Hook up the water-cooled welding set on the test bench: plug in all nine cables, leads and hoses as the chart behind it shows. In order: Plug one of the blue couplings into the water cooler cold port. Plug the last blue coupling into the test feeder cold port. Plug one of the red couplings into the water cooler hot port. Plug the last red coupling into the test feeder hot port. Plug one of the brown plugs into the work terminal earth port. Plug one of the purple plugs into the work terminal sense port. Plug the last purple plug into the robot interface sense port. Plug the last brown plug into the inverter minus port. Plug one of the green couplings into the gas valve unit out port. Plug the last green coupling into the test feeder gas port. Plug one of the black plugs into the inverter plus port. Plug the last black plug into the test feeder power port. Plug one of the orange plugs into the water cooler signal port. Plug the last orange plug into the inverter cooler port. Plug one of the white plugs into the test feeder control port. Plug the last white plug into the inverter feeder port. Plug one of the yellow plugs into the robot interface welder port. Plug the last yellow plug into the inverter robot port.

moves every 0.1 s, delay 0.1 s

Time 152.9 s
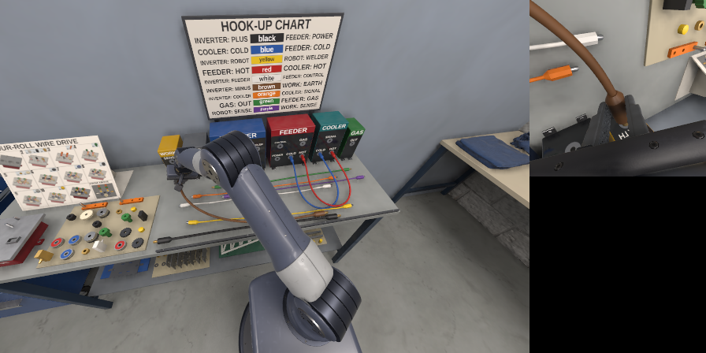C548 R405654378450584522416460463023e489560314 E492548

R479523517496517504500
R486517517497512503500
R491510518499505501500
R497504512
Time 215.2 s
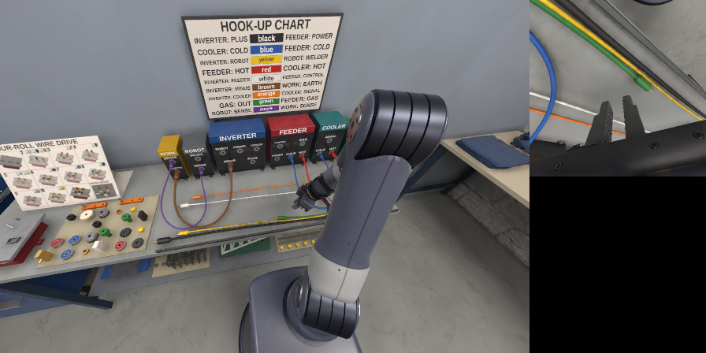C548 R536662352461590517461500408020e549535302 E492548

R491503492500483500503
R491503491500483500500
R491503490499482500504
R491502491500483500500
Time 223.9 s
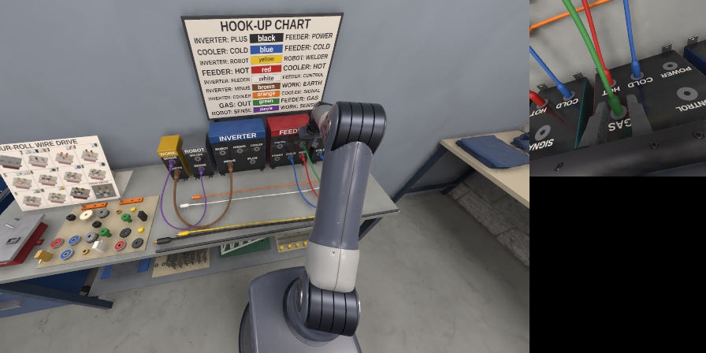C548 R553633420492593537402500480028e547548322 E492548

R456505468500490500500
R457505470500492500500
R462504474500489501500
R468504478500485501500
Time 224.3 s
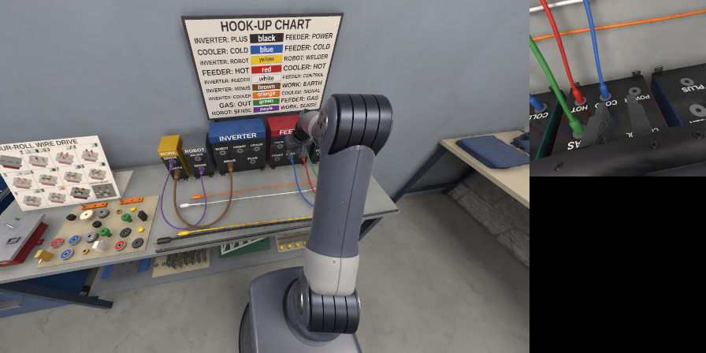C548 R534635406487593536406500466028e541540313 E492548

R466504476500484501500
R459504472500485501500
R454504469500486501500
R453504468500487500500
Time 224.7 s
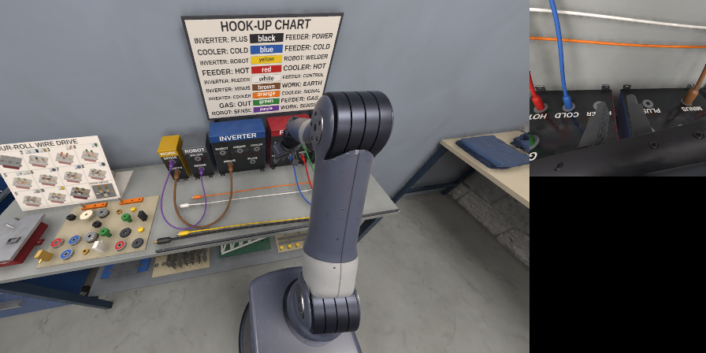C548 R518637395479592532416499446028e537537307 E492548

R454505468500487500500
R454505468500486501503
R455505469500486501500
R455504469500487501500
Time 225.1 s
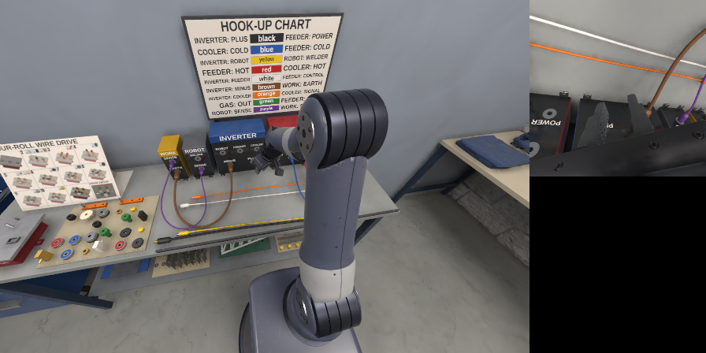C548 R498639382472592527429499430031e531534301 E492548

R455504468500487501500
R455505468500486501500
R454505469500486501500
R454505469500487501500
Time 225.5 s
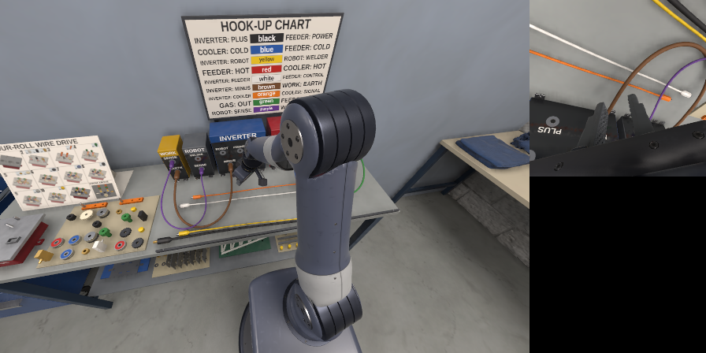C548 R477642368467592521444499417031e525534297 E492548

R455504469500487501500
R455504468500486501500
R455505468500486501500
R455505468500486501500
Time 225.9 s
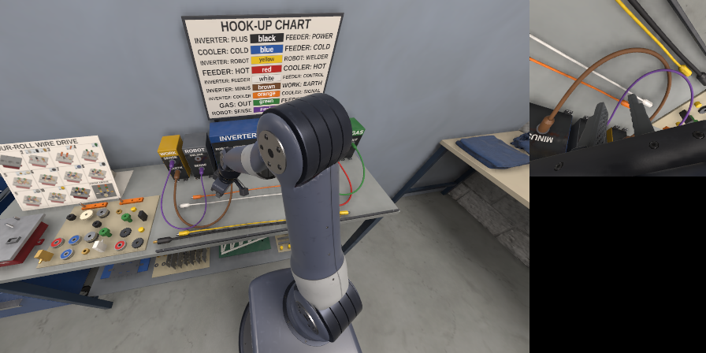C548 R457644354463592515462499407031e517534295 E492548

R455504469500486501500
R456504469500487501503
R457505469500487501500
R459505471500486501500
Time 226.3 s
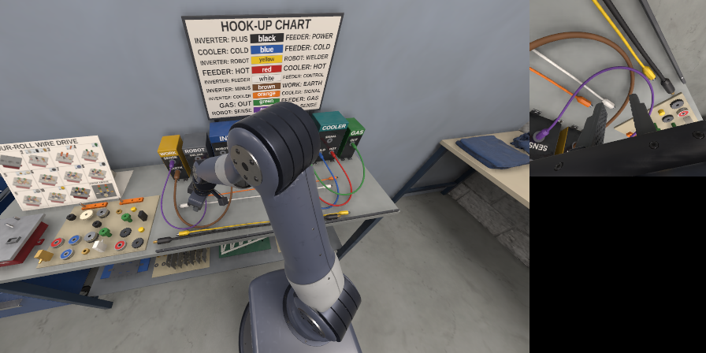C548 R437646340460591507482500402034e508537294 E492548

R465504475500485502500
R471506478500485501500
R470512478500488501500
R465521475500491501500
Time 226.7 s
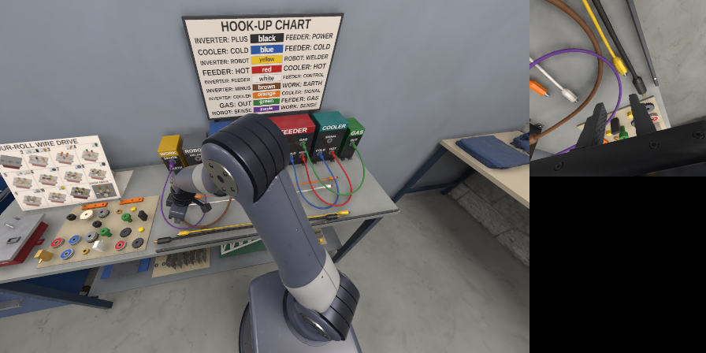C548 R422650330459591498504500400034e499540293 E492548

R467532476500490501500
R474536481500490501500
R486525489500493501500
hold
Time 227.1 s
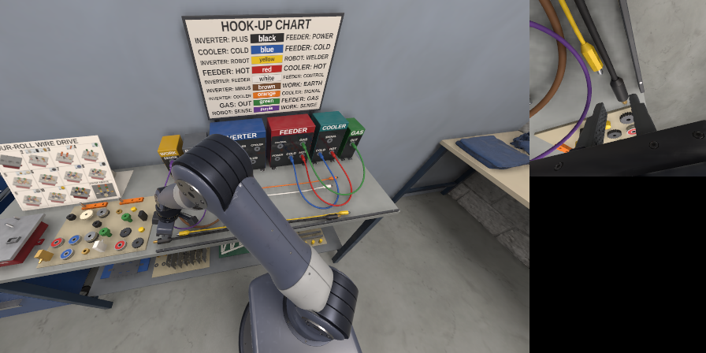C548 R409663320459591492518500402034e487550295 E492548

hold
hold
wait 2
R493510499
R486520497
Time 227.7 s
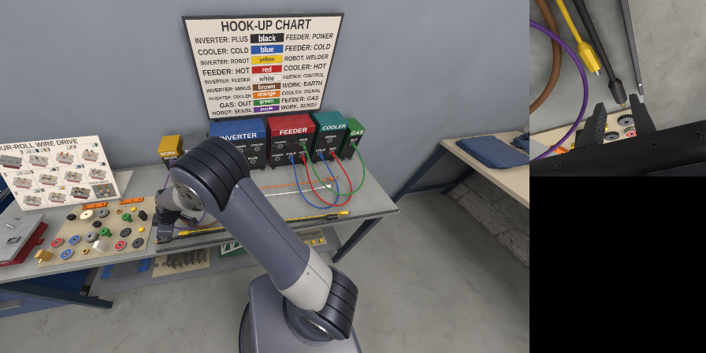C548 R409664320459591492519500402034e485551295 E492548

R489524497
R495521499
R500516500
R501511499
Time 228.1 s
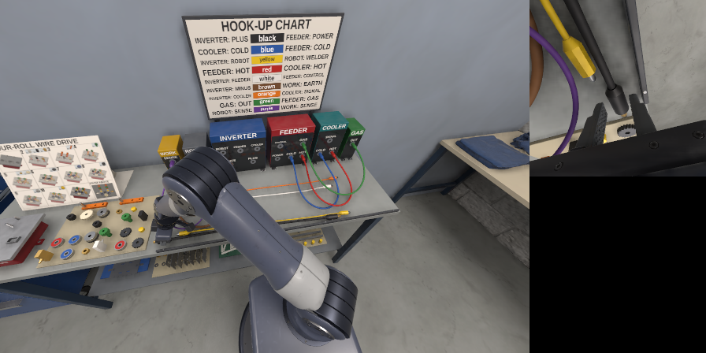C548 R404673319459591492519500402034e479558297 E492548

R501505499
hold
R501499500
R501499500500500500466
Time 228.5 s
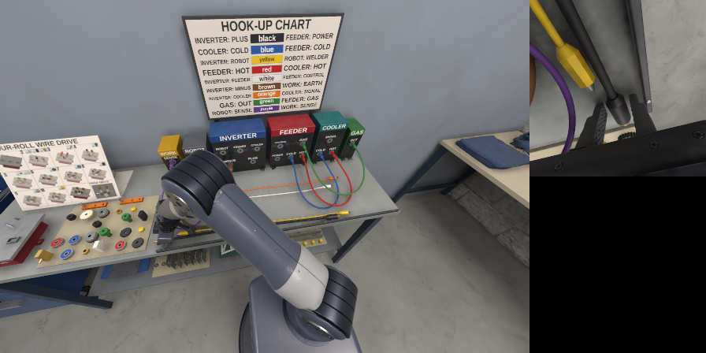C548 R404676319459591492519500402034e477560297 E492548

hold
hold
hold
hold
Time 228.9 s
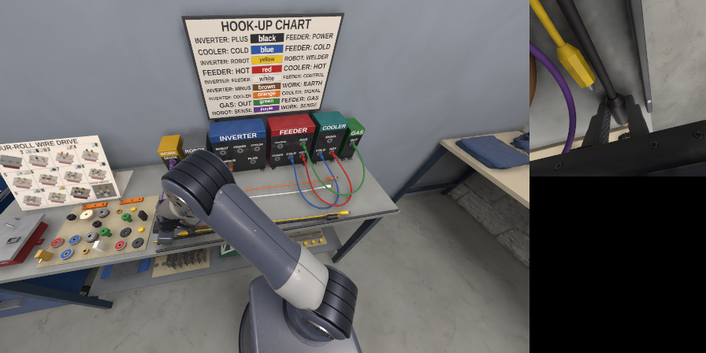C548 R404676319459591492519500402023e477560297 E492548

hold
R503483502
R506466505500501500500
R512462510500506500500
R517467515500512500500
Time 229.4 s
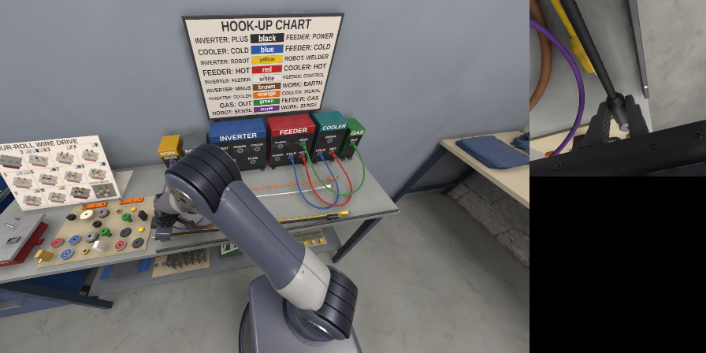C548 R406667321458591493517500401023e481555296 E492548

R522465521500516500500
R526460526500518500500
R530459528500517499500
R532462529500516499500
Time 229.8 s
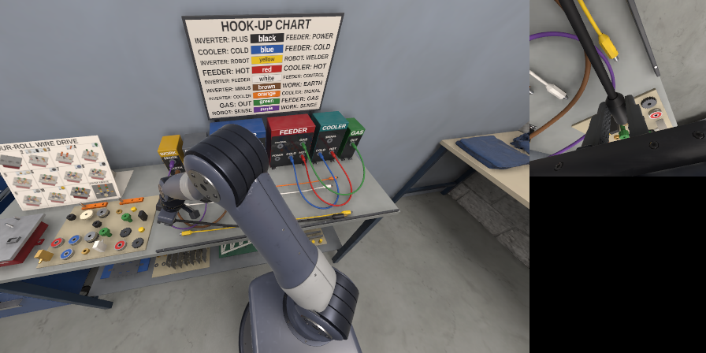C548 R415651331457590503492500400023e492545294 E492548

R535469531500516500500
R537478533500516499500
R536486532500517499500
R534494529500519499500
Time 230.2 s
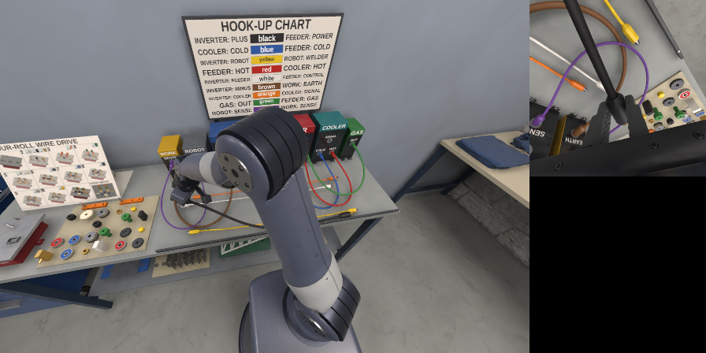C548 R430639345460591513468500405023e505538292 E492548

R535500530501519500500
R538504532501519500500
R542507534500518500500
R544508536500518499500
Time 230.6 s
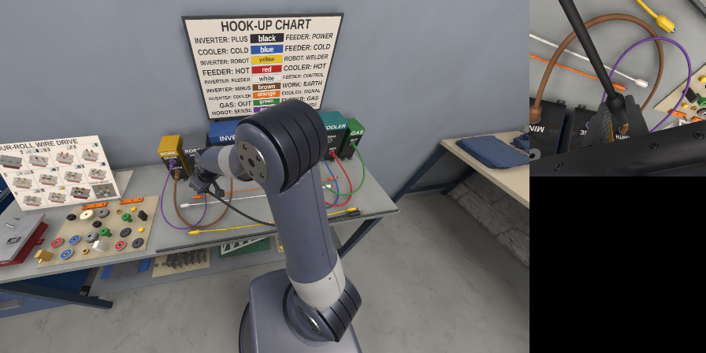C548 R446640359465590524443500418023e511536294 E492548

R546509537500519499500
R544508535500518499500
R542508533500518500500
R538507531500519500500
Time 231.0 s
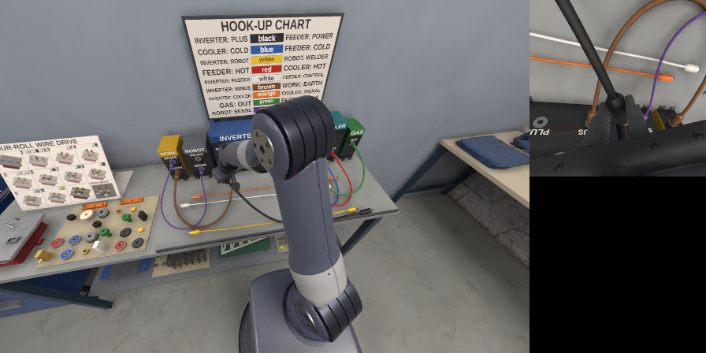C548 R465644375473591532423499437023e515537300 E492548

R534508527500519499500
R531509525500518499500
R532514529501515500500
R535522533500513500500
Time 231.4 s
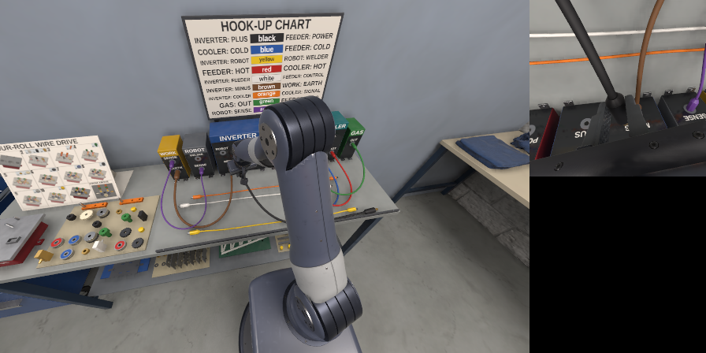C548 R479648387483591538408499460023e517540307 E492548

R531529533500514500500
R525531530500514499500
R515523526501510499500
R507513522501505500500
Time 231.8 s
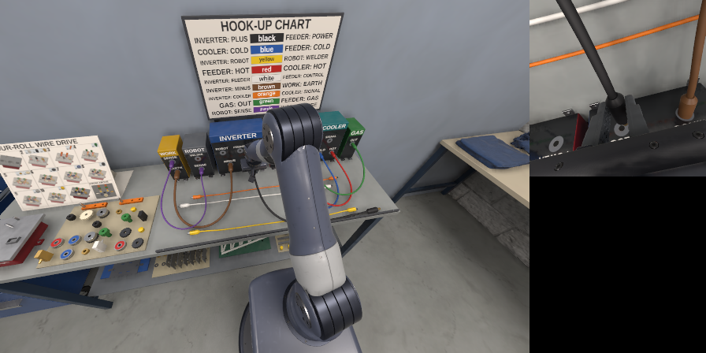C548 R491661401491591541402500479023e518548319 E492548

R502505513500502500500
hold
hold
hold
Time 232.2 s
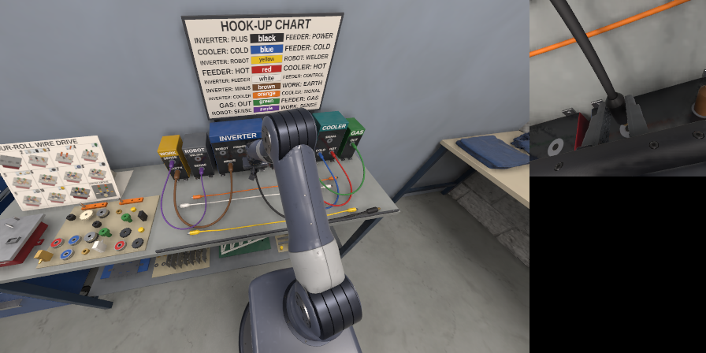C548 R492663406493591541402500482023e517553324 E492548

R500498503
R499498507
R499498508
R499498508
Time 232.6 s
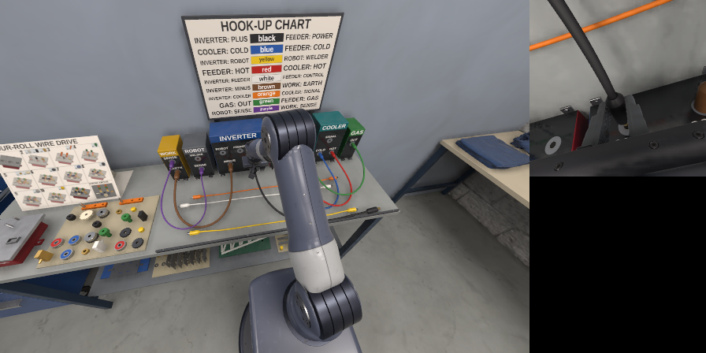C548 R491663409492591541402500482023e517554325 E492548

R499499510
R498499512
R498499513
R498499513
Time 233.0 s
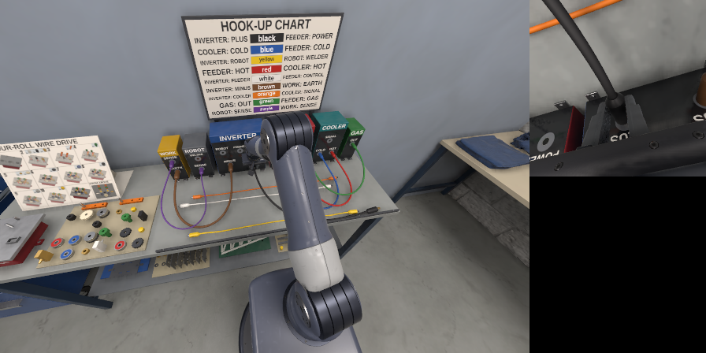C548 R490663413493591540402500482023e517556327 E492548

R498499513
R498499515
R498499512
hold
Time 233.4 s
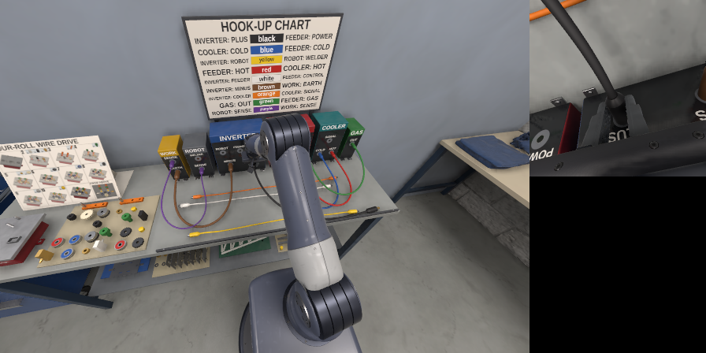C548 R490663416493592539402500482023e516559330 E492548

hold
R500499504
R500499498
R501499497
hold
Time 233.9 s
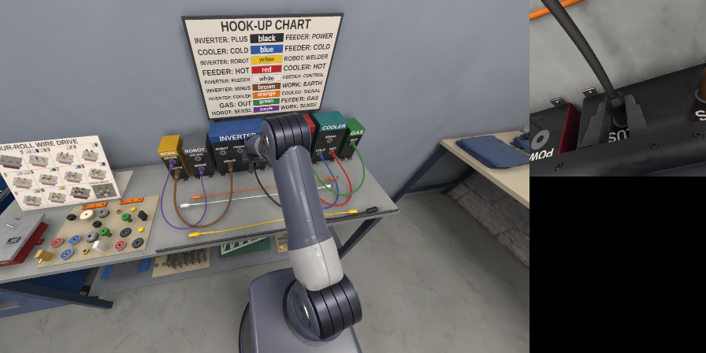C548 R490663415493591540402500482023e516558329 E492548

hold
R501499498500500500510
R501499498500500500509
hold
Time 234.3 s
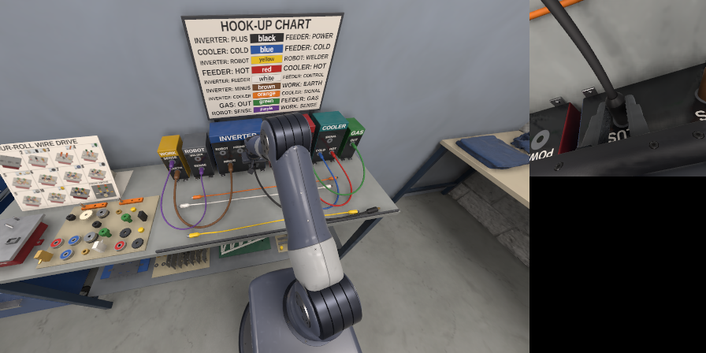C548 R490663415492591541402500482028e517558329 E492548

hold
R501496497
R505480487
R510463478501501500500
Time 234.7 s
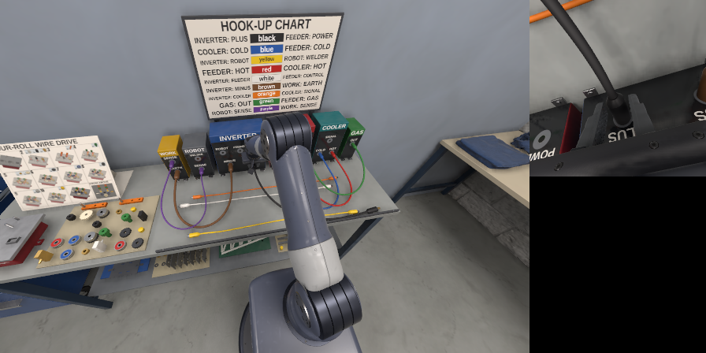C548 R490662414493591541402500482032e517557328 E492548

R518458477501506500503
R526461481500510500500
R534465484499512500500
R540468484499511500500
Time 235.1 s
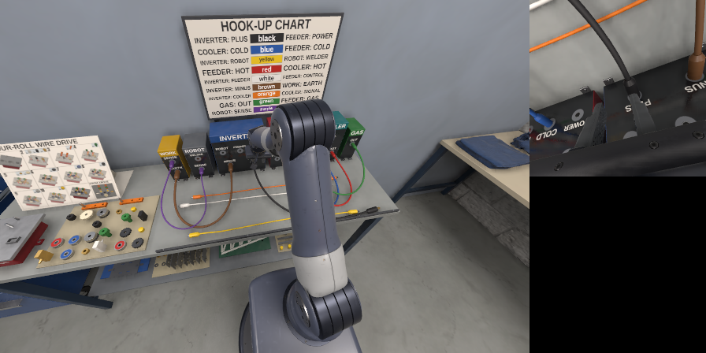C548 R499645405497591542400500492035e522545316 E492548

R543477482500511500500
R545486481500512500500
R540496484500514500500
R537501485499516500500
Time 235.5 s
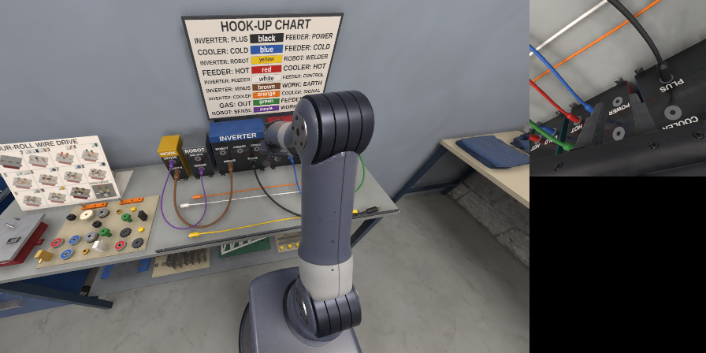C548 R517636398504591542400499510035e529537306 E492548

R540505484499516499500
R547506481500515499500
R550507479500514500500
R551507478500514500500
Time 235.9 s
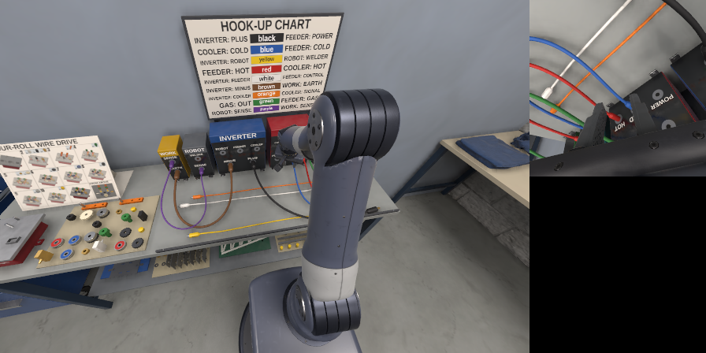C548 R536639391513591540405500532035e534534302 E492548

R551507478500514499500
R550507479500515499500
R550507478500515500500
R551507478500515500500
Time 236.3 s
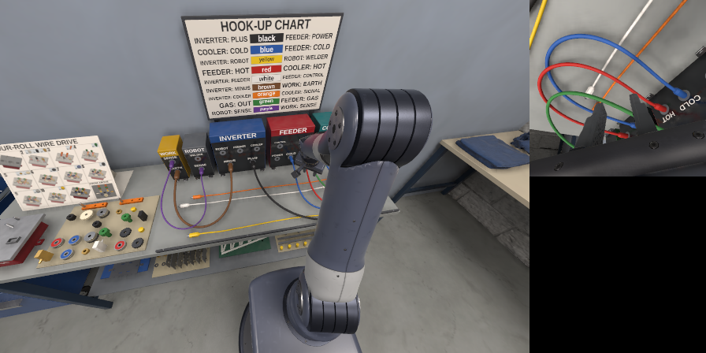C548 R558642382522591536415500552035e541533298 E492548

R550507479500514499500
R550507479500514499500
R550507479500514500500
R551507478500515500500
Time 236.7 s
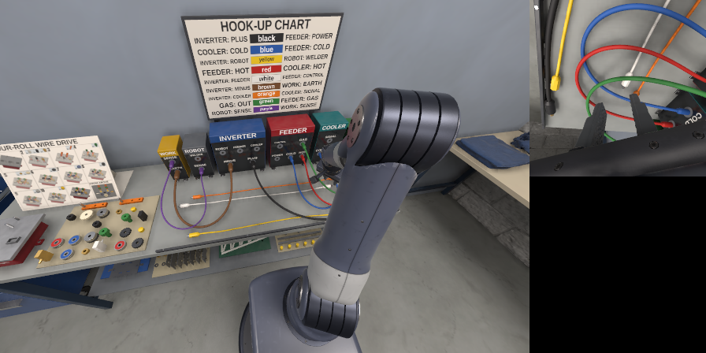C548 R580645373529591531428500569035e547533297 E492548

R549507478500515499500
R546507479499515499500
R539507482499516500500
R533507486500516500500
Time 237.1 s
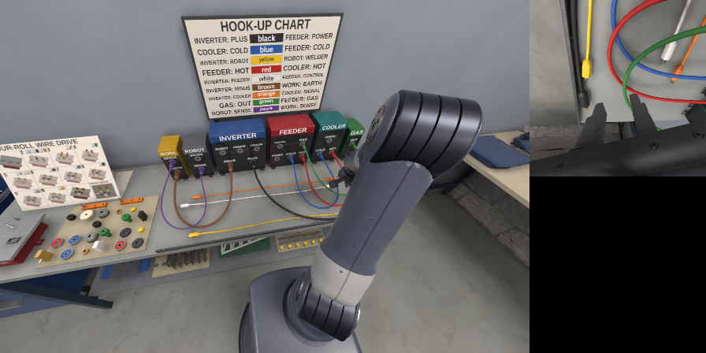C548 R600649364535591523445500584035e555534298 E492548

R536513485500513499500
R540521482500510499500
R538531483500510500500
R531535486500511500500
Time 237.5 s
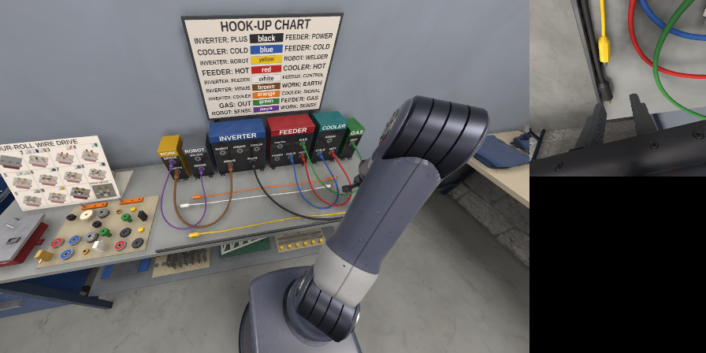C548 R617656357539591516462500592035e563537301 E492548

R517523492500507499500
R505507497
R500500499
hold
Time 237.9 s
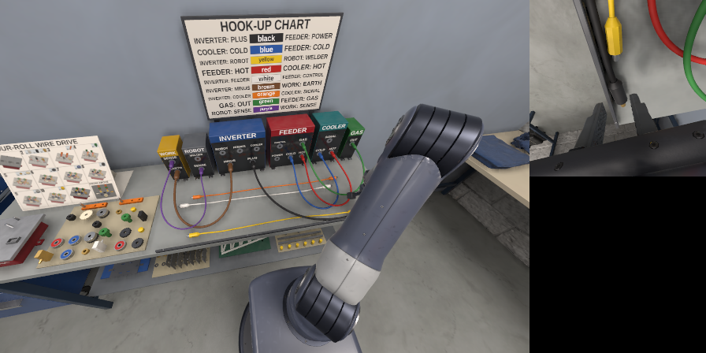C548 R623664354540591513470500595035e571543306 E492548

hold
hold
hold
R499500500
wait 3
R509504502500500500496
R517510505500499500500
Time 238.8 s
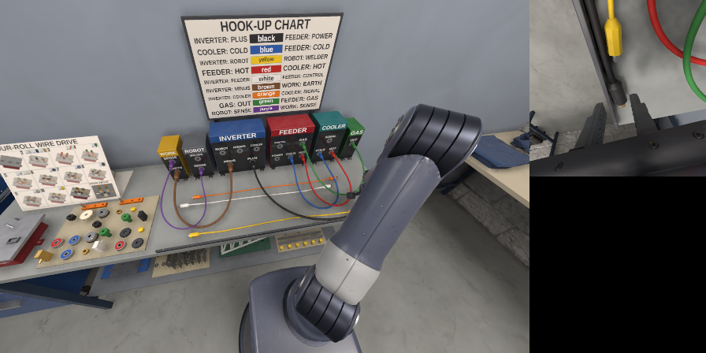C548 R623665354540591513470500595035e571543307 E492548

R513515504
R505516502
R501514500
R499510501
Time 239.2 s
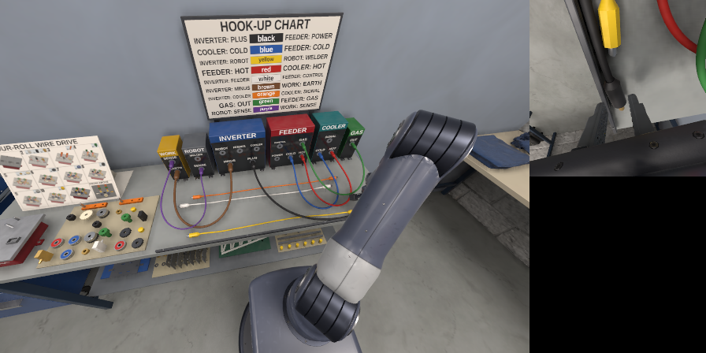C548 R628670356540591513469500595031e575548310 E492548

R496505508
R495501515
R496501510
R499503500
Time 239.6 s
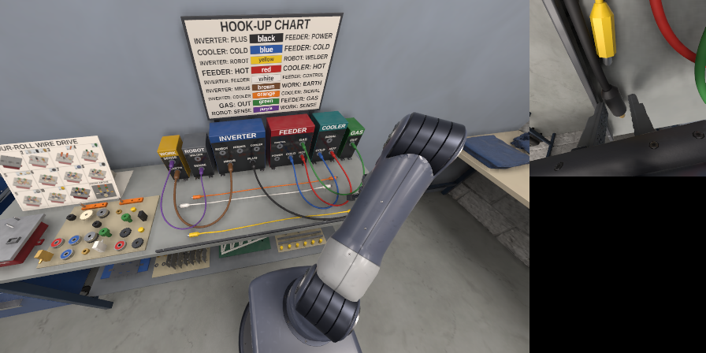C548 R627673359540591513469500595031e576550314 E492548

R500507497
R500510499
R500507500
hold
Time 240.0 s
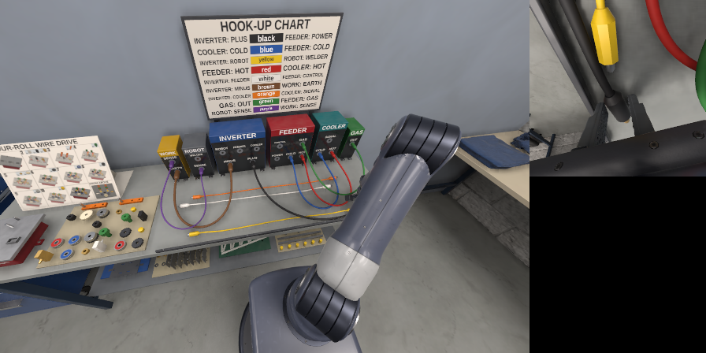C548 R627676359540591513469500595031e577552315 E492548

hold
R500499499500500500469
hold
hold
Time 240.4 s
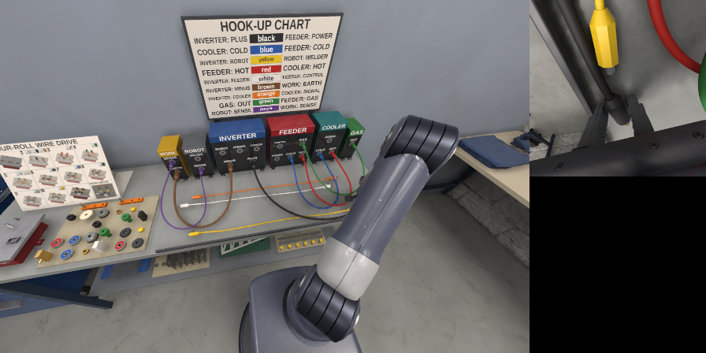C548 R627677359540591513469500595026e577553315 E492548

hold
hold
hold
hold
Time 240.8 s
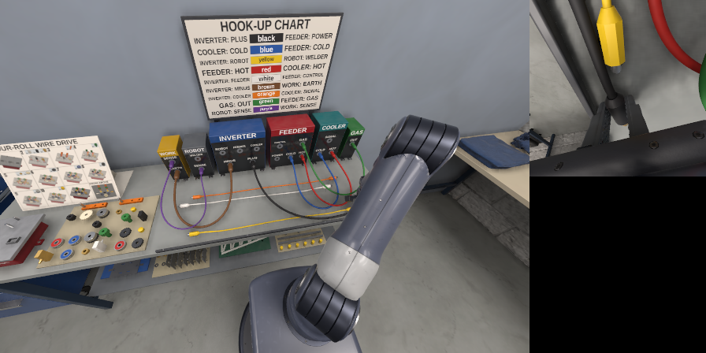C548 R627677359540591513469500595023e577553315 E492548

R497483501
R493466503500499500500
R486462507500493500500
R479466511500487500500
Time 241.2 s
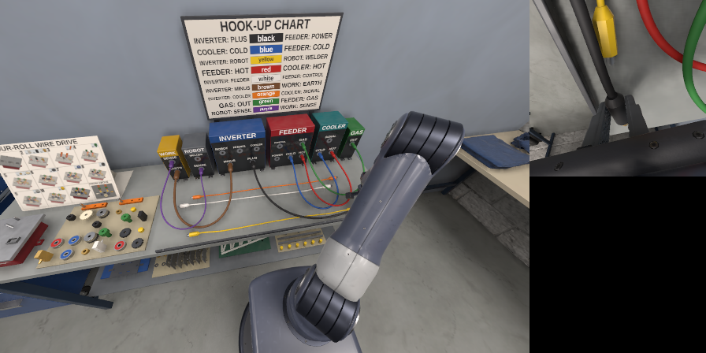C548 R625670360540591513468500595023e574548312 E492548

R472463514500484500500
R467459517500483501500
R464460518500484501500
R461464520500484501500
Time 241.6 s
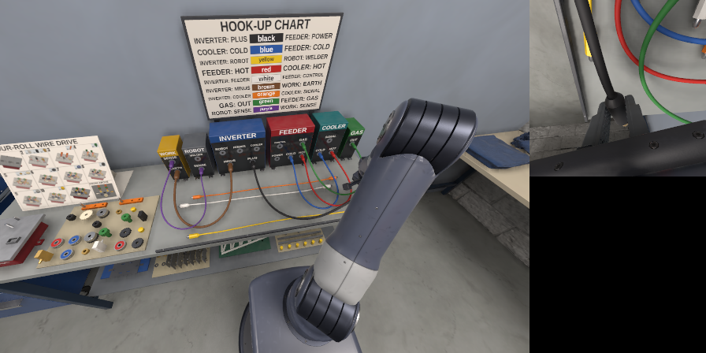C548 R614653366536591522448500585023e563539304 E492548

R457472521500484500500
R455481521500483500500
R456490520500482501500
R458497520500482501500
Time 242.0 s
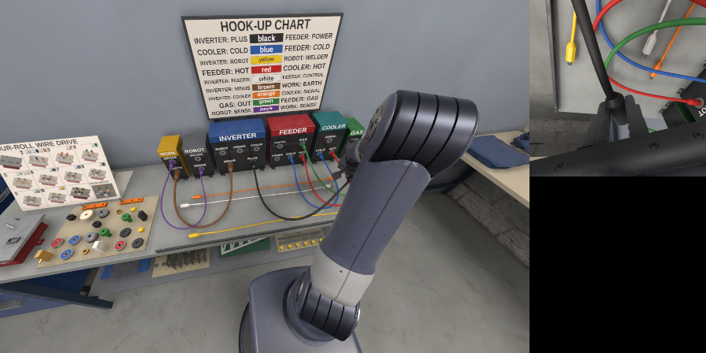C548 R596641375530590530428501570023e554534298 E492548

R456502521500481501500
R451506521500481501500
R448508522501482501500
R448509522501482501500
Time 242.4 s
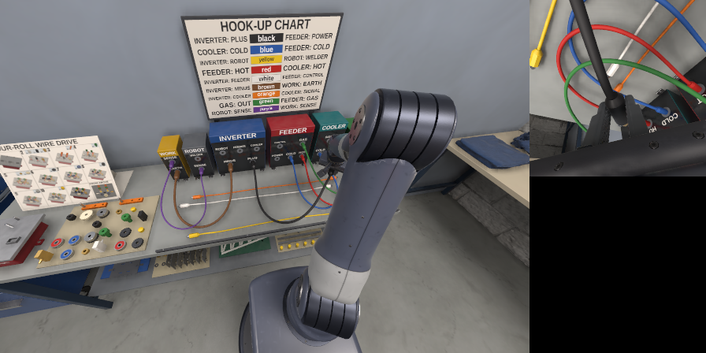C548 R576642384520591537412501547023e548534300 E492548

R450508521500482501500
R453507520500482500500
R457508519500482500500
R461510517500482501500
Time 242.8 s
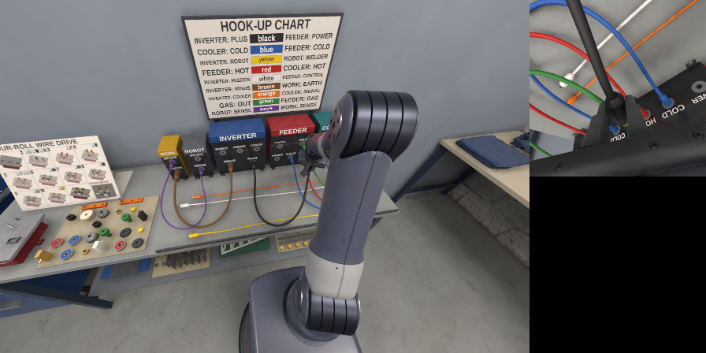C548 R554645394510591541402501521023e543537307 E492548

R460515518500484501500
R458521521500487501500
R460529522500487501500
R466532521500486501500
